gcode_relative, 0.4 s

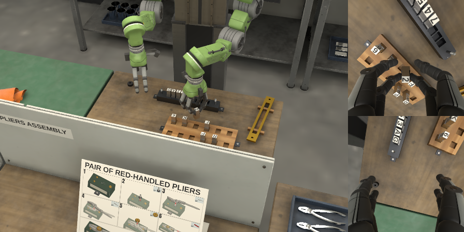R 348 -174 157, 2 5 -100, 96 28 4, 126, tips 18 -74 147, 18 74 147, -18 74 147, -18 -74 147. L 416 68 96, 0 -1 -100, -67 74 -1, 34, tips 18 25 146, 18 -25 146, -18 -14 148, -18 13 148. Base. Camera 1652 297 1330, -68 -17 -71, -22 97 -3

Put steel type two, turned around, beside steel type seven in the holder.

T2 G91 G1 X-26.0 Y3.2 Z1.9 A0.2 B0.2 C-32.2 S34.1
